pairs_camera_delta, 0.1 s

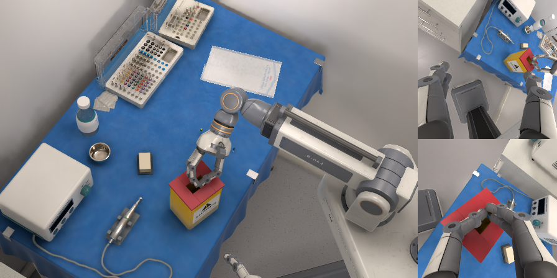R -28 114 1636, -38 89 27, -89 -27 -37, 0, tips 0 -8 145, 12 5 144, -12 10 146. L 38 340 1341, -49 9 87, 8 -98 15, 126, tips 0 75 145, 12 -74 147, -12 -74 147. Camera 1682, 7 -48 -87

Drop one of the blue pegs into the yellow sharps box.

R: grip=+9 thumb thumb_x=+0 thumb_y=-7 thumb_z=-1 index index_x=+0 index_y=+7 index_z=+1 middle middle_x=+0 middle_y=+6 middle_z=-1
